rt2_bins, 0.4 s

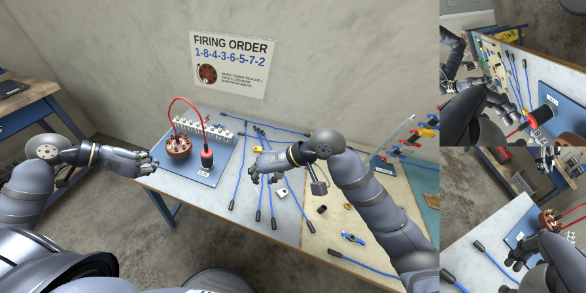R 438 -50 162, 10 -1 -99, -5 100 -1, 26, tips 15 26 124, 24 67 126, 6 68 125, -10 41 66, -21 39 60. L 389 317 216, 82 -16 -55, 33 91 23, 26, tips 15 -26 124, 24 -67 125, 6 -67 125, -10 -40 66, -21 -39 60. Base. Camera 126 19 637, 65 16 -74, 24 -97 0

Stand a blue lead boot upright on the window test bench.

0 113 119 88 127 156 115 185 128 128 128 128 128 128 128 128 128 128 128 128 128 128 128 86 124 96 131 108 93 185 128 128 128 128 128 128 128 128 128 128 128 128 128 128 128 128 128 128
